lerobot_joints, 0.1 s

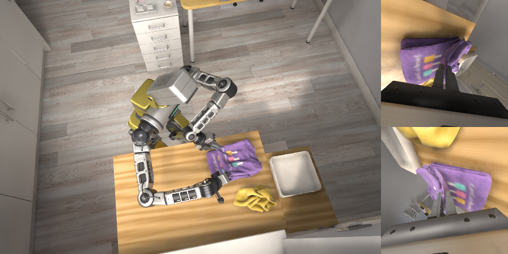R joints 77 51 -65 95 -72 66 -107, 512 -131 121, 20 69 -69, -48 -54 -69, 7. L joints 118 -5 -103 109 -101 99 62, 394 -27 121, 67 28 -69, 48 55 68, 7. Torso joints 229. Base. Camera 563 -472 1459, -25 32 -91, 85 53 -4
{"right_j1.pos": 76.6, "right_j2.pos": 51.3, "right_j3.pos": -65.2, "right_j4.pos": 95.0, "right_j5.pos": -71.7, "right_j6.pos": 65.8, "right_j7.pos": -107.0, "right_grip.pos": 6, "left_j1.pos": 118.2, "left_j2.pos": -4.7, "left_j3.pos": -103.2, "left_j4.pos": 109.2, "left_j5.pos": -101.4, "left_j6.pos": 99.0, "left_j7.pos": 61.9, "left_grip.pos": 6, "t1.pos": 229.0, "forward.pos": 0.0, "left.pos": 0.0, "turn_left.pos": 0.0}

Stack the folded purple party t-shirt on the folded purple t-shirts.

{"right_j1.pos": 74.5, "right_j2.pos": 53.7, "right_j3.pos": -65.1, "right_j4.pos": 97.2, "right_j5.pos": -71.8, "right_j6.pos": 64.2, "right_j7.pos": -108.2, "right_grip.pos": 5, "left_j1.pos": 117.1, "left_j2.pos": -7.2, "left_j3.pos": -103.7, "left_j4.pos": 108.5, "left_j5.pos": -101.7, "left_j6.pos": 99.2, "left_j7.pos": 64.0, "left_grip.pos": 4, "t1.pos": 229.0, "forward.pos": 0.0, "left.pos": 0.0, "turn_left.pos": 0.0}
